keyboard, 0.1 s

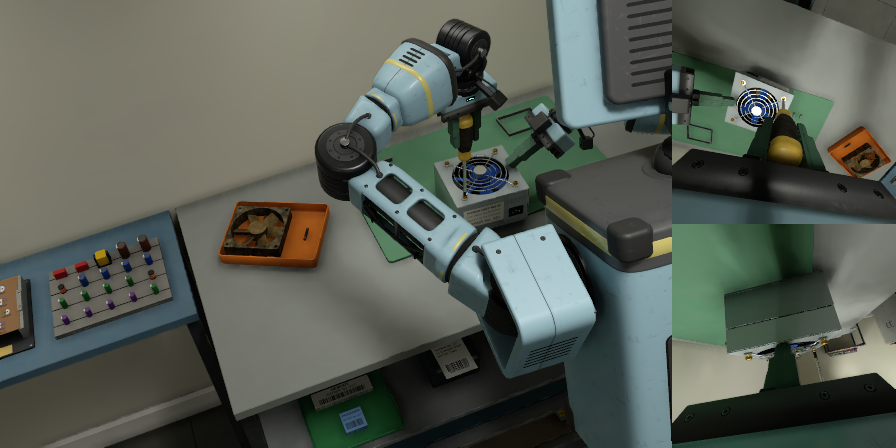R 233 1122 1232, -78 59 -20, 24 0 -97, 0. L 122 967 1142, 0 100 1, -92 1 -39, 31. Base. Camera 1235, -9 71 69, 99 13 0

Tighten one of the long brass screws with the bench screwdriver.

L> a1 e11 x31
